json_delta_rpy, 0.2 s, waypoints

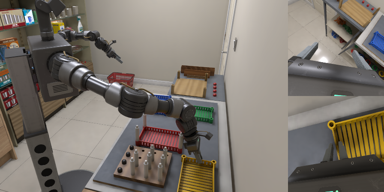R 547 -684 44, 26 -27 -93, -71 -71 0, 18. L 613 399 237, 68 -18 -71, -26 -97 0, 110. Base. Camera -67 -1260 781, 43 79 -45, 88 -48 -1

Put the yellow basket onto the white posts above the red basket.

{"right": {"position": {"x": 0.1, "y": 0.0, "z": -8.2}, "rotation": {"roll": 0.0, "pitch": -0.1, "yaw": 0.0}}, "left": {"position": {"x": -0.1, "y": 0.1, "z": 0.0}}}
